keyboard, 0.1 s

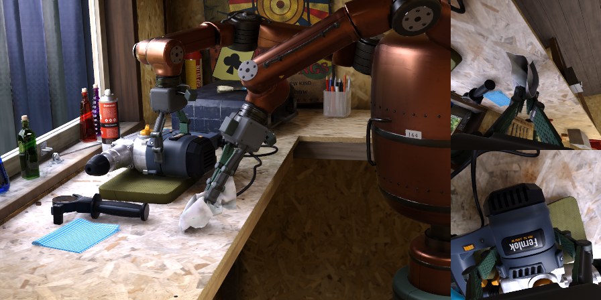R -155 500 1881, 1 100 2, -45 2 -89, 121. L -46 501 1541, -50 83 -23, 41 0 -91, 4. Camera 587, -1 25 97, 100 3 0

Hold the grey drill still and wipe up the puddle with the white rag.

R> x9 L> a11 r4 s19 q1 x4
